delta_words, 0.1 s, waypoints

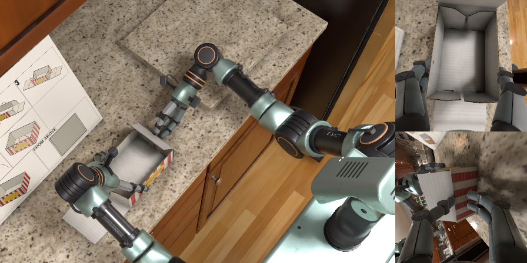R -17 1452 756, -54 47 -70, 28 88 37, 21, tips 0 -19 145, 12 19 146, -12 19 147. L -113 1455 633, 36 81 47, 80 -1 -60, 118, tips 0 75 144, 12 -59 148, -12 -61 150. Base. Camera 2425, 5 89 46, 100 -6 0

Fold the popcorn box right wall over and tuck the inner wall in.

R left 9 up 5 near 11 tipaway 3 tipright 2 open 1t500500500i500500500m500500499 L left 1 down 2 tipaway 1 close 15t500479506i500523500m500515502 B501500500
